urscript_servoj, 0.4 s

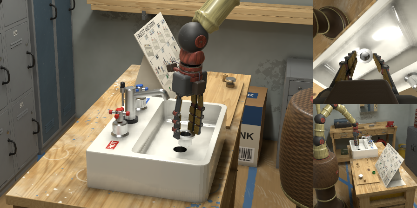R joints -62 14 28 94 -5 42 -103, 306 488 976, 5 -2 -100, 20 98 -1, 56. Torso joints 246. Base. Camera -470 1630 1606, 57 -73 -37, -79 -62 2
servoj([-1.0831, 0.2508, 0.4930, 1.6447, -0.0840, 0.7398, -1.7938])
rq_move(146)
set_torso([0.246])
set_base([0.000, 0.000, 0.0000])

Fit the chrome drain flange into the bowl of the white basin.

servoj([-1.0808, 0.2575, 0.4974, 1.6417, -0.0848, 0.7268, -1.7917])
rq_move(161)
set_base([0.000, 0.000, 0.0001])
